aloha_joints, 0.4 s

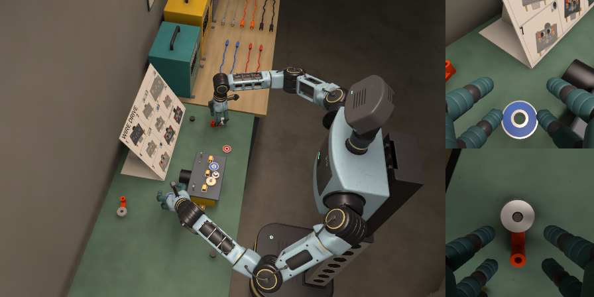R joints 50 53 -54 75 67 -86 -105, 524 -384 56, 0 0 -100, -51 86 0, 45, tips 19 -31 131, 19 30 131, -19 30 131, -19 -30 131. L joints 40 29 -41 82 65 -50 64, 637 84 126, 52 -60 -61, -76 -65 -1, 49, tips 19 33 131, 19 -32 131, -19 -25 132, -19 25 132. Torso joints 774. Base. Camera 408 704 1349, 4 -58 -82, -99 -16 6
[0.702, 0.502, -0.709, 1.428, 1.134, -0.867, 1.121, 0.44, 0.019, 0.033, 0.131, 0.019, -0.032, 0.131, -0.019, -0.025, 0.132, -0.019, 0.025, 0.132, 0.881, 0.919, -0.947, 1.310, 1.175, -1.509, -1.830, 0.40, 0.019, -0.031, 0.131, 0.019, 0.030, 0.131, -0.019, 0.030, 0.131, -0.019, -0.030, 0.131, 0.774, 0.000, 0.000, 0.000]

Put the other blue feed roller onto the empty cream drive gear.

[0.706, 0.535, -0.733, 1.676, 1.284, -1.056, 1.041, 0.44, 0.019, 0.032, 0.131, 0.019, -0.032, 0.131, -0.019, -0.010, 0.129, -0.019, 0.010, 0.128, 0.881, 0.919, -0.947, 1.310, 1.175, -1.508, -1.829, 0.40, 0.019, -0.030, 0.131, 0.019, 0.030, 0.131, -0.019, 0.031, 0.131, -0.019, -0.031, 0.131, 0.774, 0.000, 0.000, 0.000]
